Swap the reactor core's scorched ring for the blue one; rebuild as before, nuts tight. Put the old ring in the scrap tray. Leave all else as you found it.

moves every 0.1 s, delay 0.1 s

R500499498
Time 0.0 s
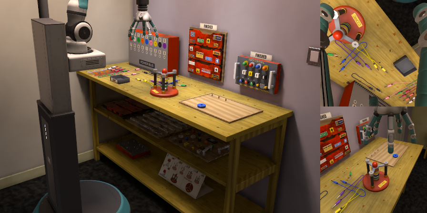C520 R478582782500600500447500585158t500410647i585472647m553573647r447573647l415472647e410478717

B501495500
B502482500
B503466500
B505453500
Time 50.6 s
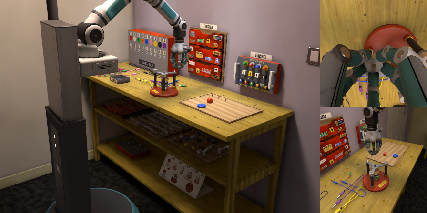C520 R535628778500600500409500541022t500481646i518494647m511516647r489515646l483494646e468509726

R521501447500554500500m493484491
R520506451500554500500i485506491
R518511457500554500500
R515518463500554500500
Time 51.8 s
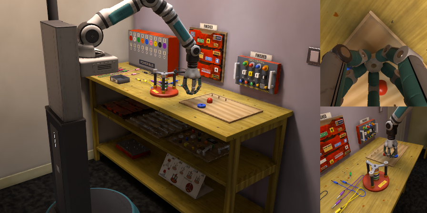C520 R551659739499600499593501537023t500480647i518494647m511516647r489515647l483494647e486521712

R499523499501522500500
R499516499501511500500
R500511499
R500506499
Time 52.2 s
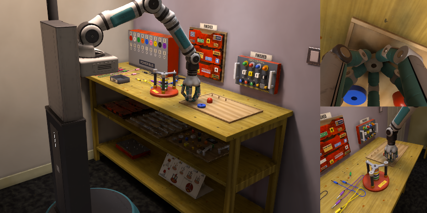C520 R551669739499600500600501510023t500480647i518494647m511516647r489515647l483494647e490529713

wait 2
Rt500509496i488505494m495488494r506490495l510505495
R499499499t500503498i496502498m498496498r502497498l503502498
Rt500499500i501500500m500501500r500501500l499500500
hold
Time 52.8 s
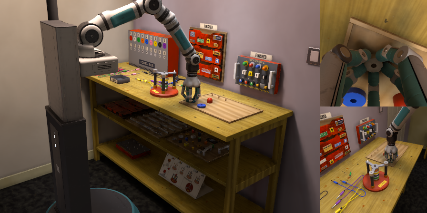C520 R552670739500600500599500510024t500480647i519494647m511516647r489516647l482494647e490530713

Rt500499500m501500500r499500500
Ri501500500m501500500r499500500l499500500
Rt500497499i503499499m502502499r498502499l497499499
Rt500494499i507498499m505506499r496506499l493498499
Rt500493500i508498500m505507499r495507500l492497500
Ri506498500m504505500r496505500
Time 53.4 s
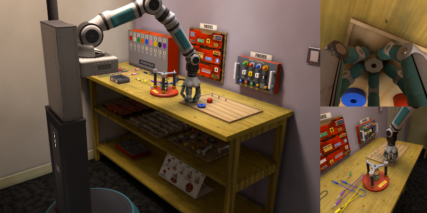C520 R552670739500600500599500510035t500474646i524492646m515520647r486520646l477492646e490530713

hold
Rl499500500
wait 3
R499498499
hold
hold
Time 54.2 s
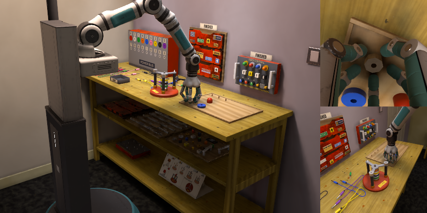C520 R551670739500600500599500510043t500471647i528491646m517524647r483524646l473491647e490530713

R500499500
hold
hold
R499493499t500502500i499500500m499499500r501499500l502501500
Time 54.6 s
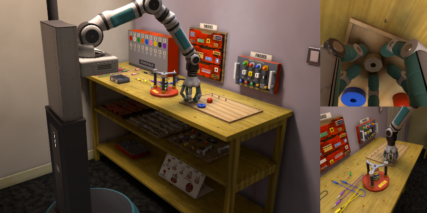C520 R552670739500600500599500510043t500471647i528491646m517524647r483524646l473491647e490530713

R499486499
R499479499500502500500t500505498i494502498m496494497r504495498l507502497
R499473499500504500500t500501500i498501500m499498500r501499500l501500500
R498466501500512500500t500503499i497501499m498497499r502497499l504501499
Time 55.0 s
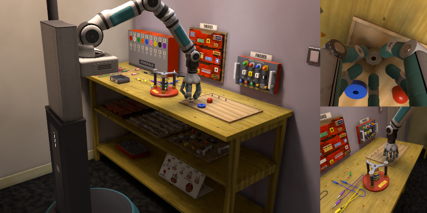C520 R551664739500600500600500508036t500474646i525492646m515521645r485521645l477492645e489526712

R496460503500521500500t500499501i501500501m501502501r499501501l498499501
R490453509500530500500m501501501
R483449516500537500500
R476452525500542500500
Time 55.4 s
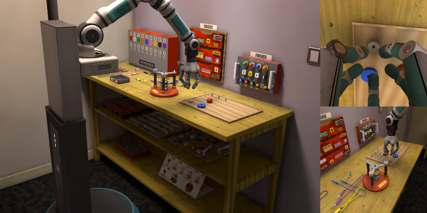C520 R549646742500600500597500474037t500474647i525492646m516521646r484521646l476492646e482515711

R469459532500544501500
R464469537500543501500
R461477540500541500500
R459484542500539500500
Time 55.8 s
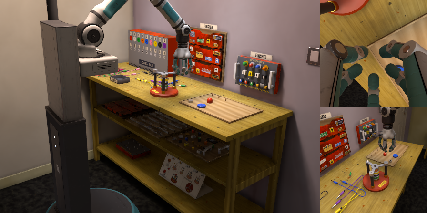C520 R535630756500600500563500422038t500474647i526492646m516522647r484522646l475492646e470503714

R458489543500537501500
R457494542500535501500
R458497543501533500500
R458498543501532500500
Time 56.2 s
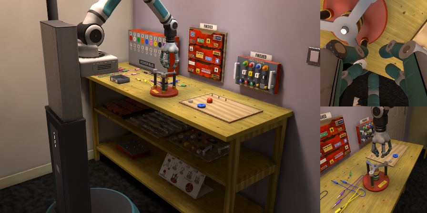C520 R517626775500600499515499401038t500474647i526492646m516522647r484522646l475492646e460499721

R459499541501531500500
R464499536501527500500
R471499529501522500500
R481499519500516501500
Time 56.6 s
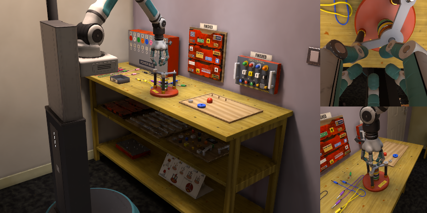C520 R501626793501600500473500404038t500474647i526492646m516522647r484522646l475492646e453500728

R488499511500510501500
R494499504
R498499500501501500500
hold
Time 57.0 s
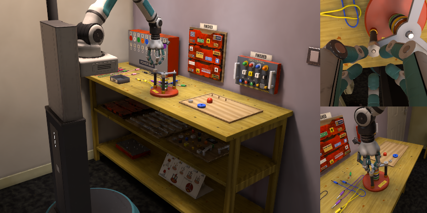C520 R497626797500600500461500408038t500474647i526492646m516522647r484522646l475492646e450501731

hold
R500506499
R500513499
R499519499
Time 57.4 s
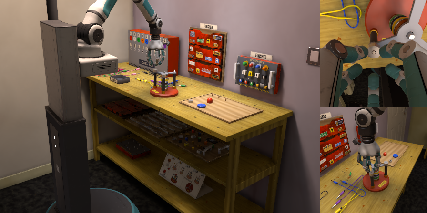C520 R497628797500600500461500408038t500474647i526492646m516522647r484522646l475492646e451501732

R499520499
R499518498
R500512498
R500506498
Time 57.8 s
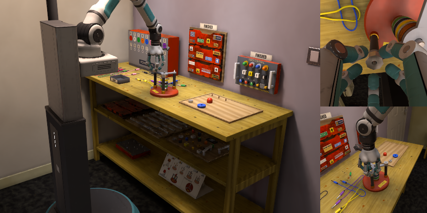C520 R497636798500600500461500408038t500474647i526492646m516522647r484522646l475492646e453505735

hold
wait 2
Rt500504500i497501500m498497500r502498500l502501500
Rt500505500i496501500m497496500r502497500l503501500
Rt500505500i496501500m497496500r503497500l504502500
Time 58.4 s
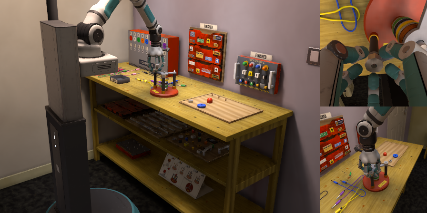C520 R497637797500600500461500408035t500476647i524492646m515521647r485521646l476492646e453506735

R500499499500499500500t500505500i496501500m497496500r503497500l504501500
Rt500505500i496502500m497496500r502496500l504501500
R499499498500497500500t500501500i496502500m496496500r502496500l504501500
R499499498500487500500i495502500m500499499r499500500l504502500
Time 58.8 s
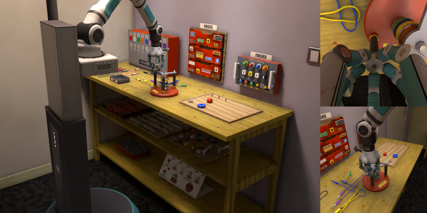C520 R497637798500600500462500407026t500480647i520494647m513517648r487518647l480493646e453506736

R499499499500476500500t500500499i499500500m500500499r500501500l504502500
R499500499500471500500t500506497i495501497m496493496r504496497l504502497
R500500498500471500500t500512495i486503492m490485492r509488493l512504493
R500499498500481500500t500517492i478506487m486479487r513482488l519507488
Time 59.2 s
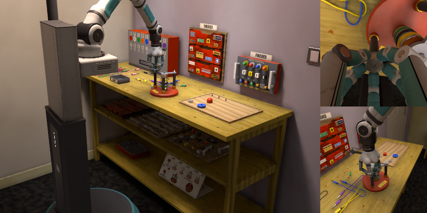C520 R497638798500600500496500400025t500481646i519494647m512517647r488517646l483494646e453506736

Rt500515493i481506489m488481488r511485490l517506490
Rt500512494i485505492m491484491r509488493l513506492
Rm491483490
R500499499500498500500i485504492
R500499499500488500500m492484491r509489493l512506493
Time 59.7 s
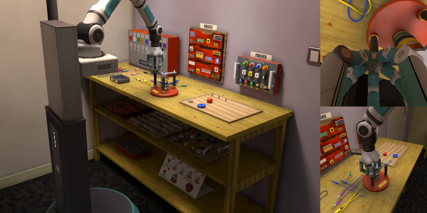C520 R497638798500600500507500400022t500481647i518495646m510517647r488515646l483493646e453506736

R500499499501477500500
R500499499501463500500t500511494i486503492
R500499499500452500500t500512493i484504491m491482489r509488491l513506492
R500499499500447500500t500514493i482504490m490481488r510486491l515507491
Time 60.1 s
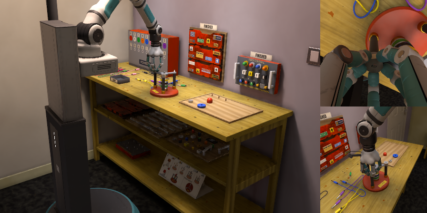C520 R497638797500600500539500408023t500481647i518495646m510517647r489516646l483494646e453506735

R500499499500446500500t500515492i481505489m489479487r511485490l516508490
R500498499500447500500
R500498499500447500500m490479487
R500498499500446500500
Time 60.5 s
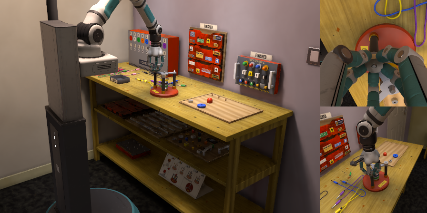C520 R497638797500600500592500462022t500482647i518495646m510517647r488515646l483494646e453506736

R500498499500446500500
R500498500500446500500
R500498500500446500500
R500498500500446500500
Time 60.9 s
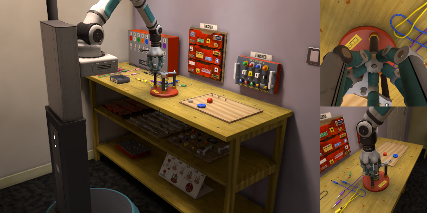C520 R497637797500600500592500539022t500481647i518495646m510517647r488515646l483493646e453506735

R500498500500447500500
R499498500500447500500
R499498500500446500500
R499499499500446500500
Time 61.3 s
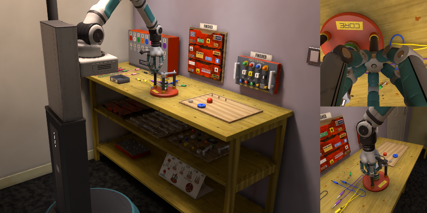C520 R497637797500600500538500593022t500481647i518495646m510516647r489515646l483493646e453506736

R499499499500446500500i482504489m491479487
R499498499500446500500
R499498499500447500500
R499499499500447500500
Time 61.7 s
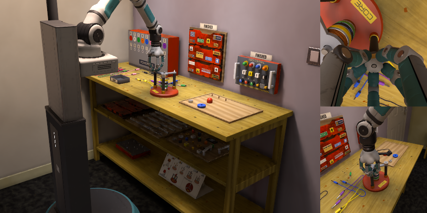C520 R497637797500600500460500592022t500481647i518494646m511516647r489515646l483493646e453506736

R499498499500446500500
R499498499500446500500
R499499498500446500500
R499498498500446500500t500516491i481505490l515508491
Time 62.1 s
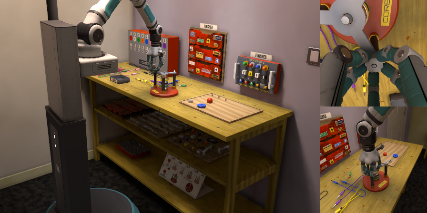C520 R497637798500600500407500537022t500481647i518494646m511516647r489515646l483494646e453506736

R499498498500446500500
R499498498500447500500
R499499498500455500500
R500499498500466500500
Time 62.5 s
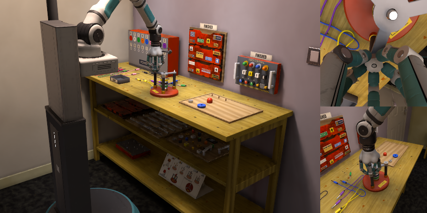C520 R497637798500600500408500460022t500481647i518494647m511516647r489515646l483494646e453506735

R500499498500480500500
Rt500515492i483504491m491480488r509487492l513507492
Rt500512494i487503493m493483491r506490494l509506495
hold
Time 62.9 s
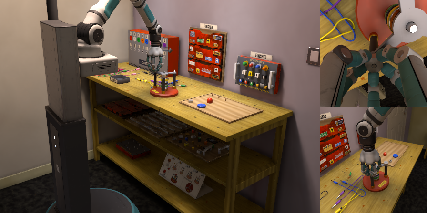C520 R497637798501600500427500432022t500481647i518494647m511516647r489515646l483494646e453506736

Rt500510495i489503494m493486492r506491495l508505496
Rt500504498i495501498m498494497r503496498l504502498
R500498498t500500499i501500500m500499500r501500500l500500499
Rt500499500m501500500r500501500
R500498498500501500500m501500500l500500499
R500498499500510500500i501500500m501501500r500501500l499500500
R500499499501523500500t500498499i502499499m501502499r499502499l498500499
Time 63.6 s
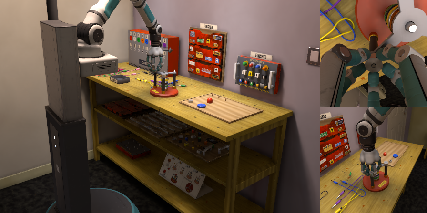C520 R497637797500600500426500433026t500479647i520493647m512518648r488517647l481493646e453506735

R499499498501537500500t500494499i505498500m504505499r496505499l494499500
R499498498500547500500r495506499
R500498499500552500500i504499500m503503500r496504500
R500499500500553500500m501501500r499501501
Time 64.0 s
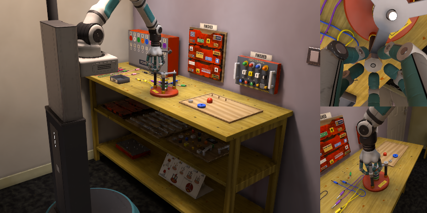C520 R497637797500600500403500476036t500474646i524492647m515521647r485521646l477492646e453506735

R500499499500554500500
R499499498500554500500
R499499498500554500500
R500499499500553500500
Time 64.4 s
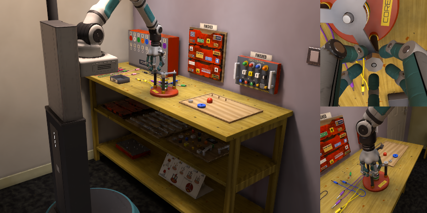C520 R497637797500600500415500552039t500473646i525492646m516522647r484522647l475492646e453506735

R500499499500553500500
R500499498500554500500
R499499498501554500500
R499499498501554500500
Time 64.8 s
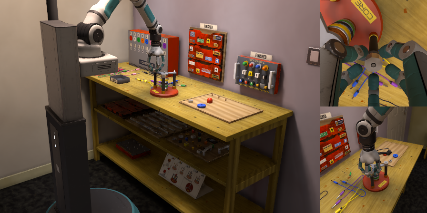C520 R497637797500600499477501597038t500473646i526492646m516522647r484522647l475492646e453506735

R500499499500554500500
R500499499500553500500
R500499499500553500500
R500499498500554500500
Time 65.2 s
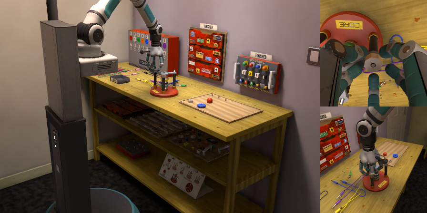C520 R497637798500600500553500585038t500473646i526492646m516522647r484522647l475492646e453506735

R500499498500554500500
R499499498500554500500
R499499499500553500500
R500498499501553500500
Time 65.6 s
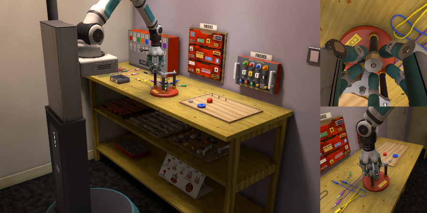C520 R497637797500600500598500522038t500473646i526492646m516522647r484522647l475492646e453506735

R500499499501554500500
R500499498500554500500
R500499498500554500500
R499498499500554500500
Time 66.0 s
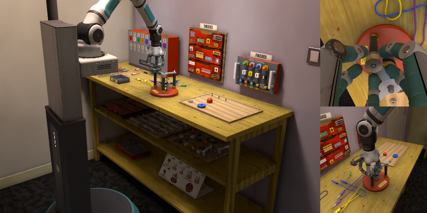C520 R497637797500600500584500446038t500473646i526492646m516522647r484522647l475492646e453506735

R499499499500553500500
R500499499500553500500
R500499498500554500500
R500499498500549500500
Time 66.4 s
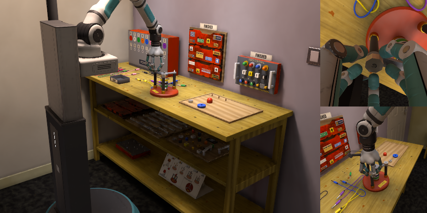C520 R497637798500600500522500402038t500473646i526492646m516522647r484522647l475492646e453506735

R499499498500540499500
R499499499500527499500
R499498499500512500500
hold
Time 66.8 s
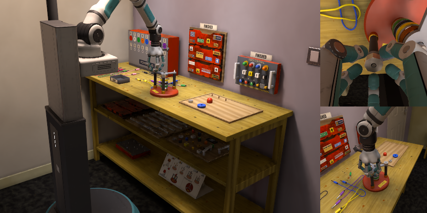C520 R497637797500600500464500407038t500473646i526492646m516522647r484522647l475492646e453506735

R500499498500500500500
hold
R500499499
R500499499t500503500i497501500m498497500r502497500l502501500
Rt500504500i496502500m497496500r503496500l504501500
Rt500504500i495502500m497496500r503496500
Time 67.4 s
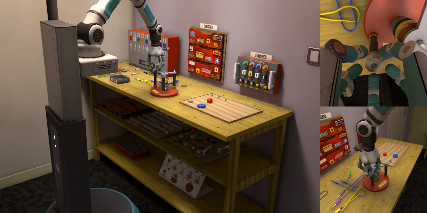C520 R497637798500600500461500408037t500473646i525492647m516522647r484522647l475492646e453506735

Rt500504500i495501500m497495500r503496500l504501500
R500500499500492500500t500504500i495501500m497495500r503496500l504502500
R500500499500481500500t500504500i495501500m497495500r503496500l504502500
R499499499501468500500t500504500i500500499m499499499r500499499l504502500
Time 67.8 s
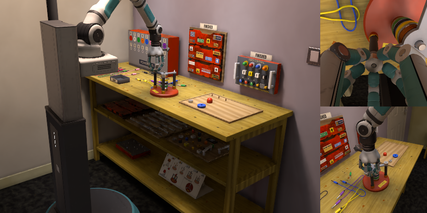C520 R497637797500600500465500406026t500479646i520493647m512517647r488517647l480493646e453506735

R499499498501456500500t500501499i496501498m497496498r503497498l502501499
R500500498500449500500t500505497i490503495m494491494r506492495l507502496
R500499499500446500500t500509495i484505492m490487491r510487492l512504492
R500499499500446500500t500510495i484506491m490486491r511487491l514505492
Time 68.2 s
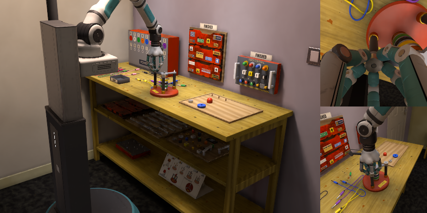C520 R497637797500600500523500403024t500480646i519493647m511516647r488516647l481494646e453506735

R500498499500446500500
R499498499500446500500i485506492
R499498499500446500500
R500498499500446500500
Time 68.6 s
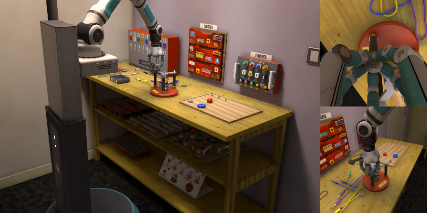C520 R497637797500600500586500449022t500481646i518494646m511515647r488515646l482494646e453506735

R500498499500447500500
R500498499500447500500
R500498499500446500500
R500498499500446500500
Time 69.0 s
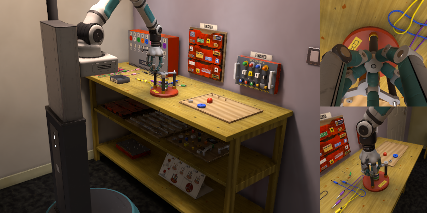C520 R497637797500600500597500525022t500481646i518494646m511515646r488515646l482494646e453506735

R500498499500446500500
R500498499500446500500
R500498499500446500500
R500498499500447500500
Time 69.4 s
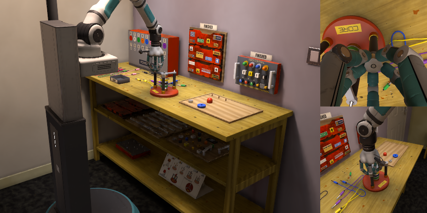C520 R497637797500600500550500586022t500481646i518493646m511515646r488515646l482494646e453506735

R500498499500447500500
R499498499500446500500i486507492m491487492r512489492
R499498499500446500500
R500498499500446500500
